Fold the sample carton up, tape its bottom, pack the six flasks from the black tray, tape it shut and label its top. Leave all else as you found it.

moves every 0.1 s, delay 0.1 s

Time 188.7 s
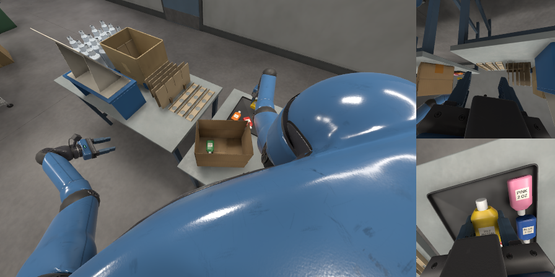C562 R582683416500600500581500442045e559618339 L367671335562557554442486581056e394625256 E470562

R500495500e500495500 L500495500e500495500
R500488500e500488500 L500488499e500488500
R500481500e500482500 L500482499e500482500
R500476499e500480500 L500477499e500480500
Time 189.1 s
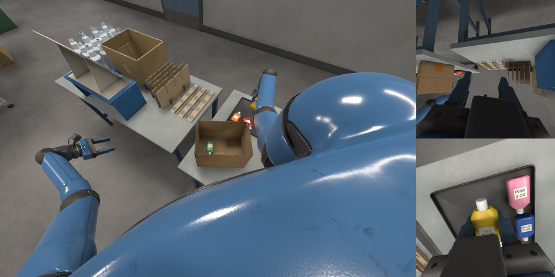C562 R582683416500600500581500442045e559618339 L367671335562557554443486581056e395625256 E470562

R500474499e500480500 L500473500e501480500
R500477500e500480500 L500476500e501480500
R500480500e500480500 L501480500e500480500
R500480500e500480500 L501481500e500480500
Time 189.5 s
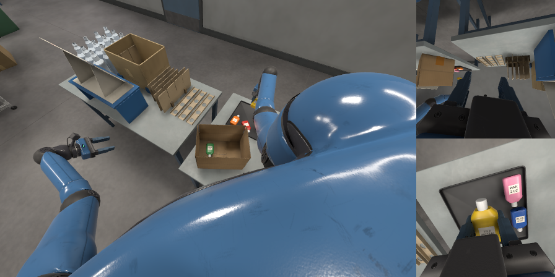C562 R582681416500600500581500442045e559618339 L367669335562557554442486580056e395625256 E470562

R500480500e500480500 L500480500e500480500
R500479500e500480500 L500479499e500480500
R500480500e500480500 L500480499e500480500
R500480500e500480500 L500481500e500480500
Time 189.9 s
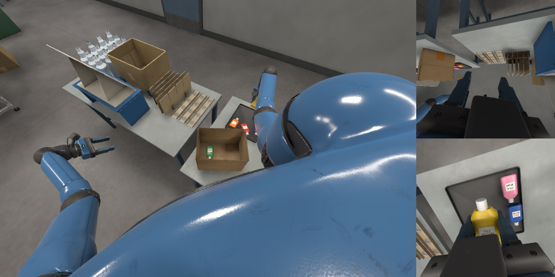C562 R582681416500600500581500442045e559618339 L367669335562557554442486581056e395626256 E470562

R500481500e500480500 L500481500e500480500
R500482500e500480500 L500482500e500480500
R500486499e500480500 L500486500e499479500
R501492499e500487500 L500492500e499486501
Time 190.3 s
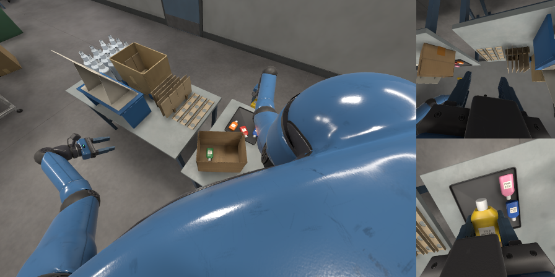C562 R582683416500600500581500442045e559618339 L367670335562557554443486581056e394625256 E470562

hold
hold
hold
hold
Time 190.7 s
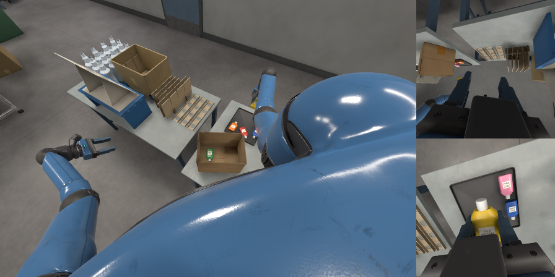C562 R582683416500600500581500442045e559618339 L367671335562557554442486581056e394625256 E470562

R498498499501499500500
R493496491504493499500
R487494482506486497500 L500499499
R480492472506485497500
